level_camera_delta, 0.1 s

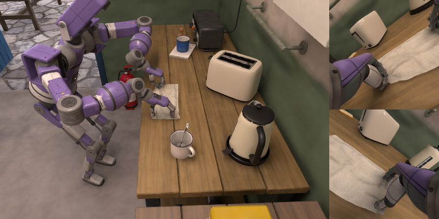R -22 812 899, 8 100 0, 100 -8 4, 72, tips 15 3 124, 21 90 126, 4 90 126, -13 90 122. L -51 817 1136, 9 100 0, -100 9 -3, 0, tips 15 -43 122, 22 -56 124, 4 -54 123, -12 -53 122. Camera 1691, -1 66 75, 100 2 0

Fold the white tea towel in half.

R500502499500500500499t500501500i500500500m500500500r500500500 L502502500501500500500t500503501i499499501m500497501r500495500
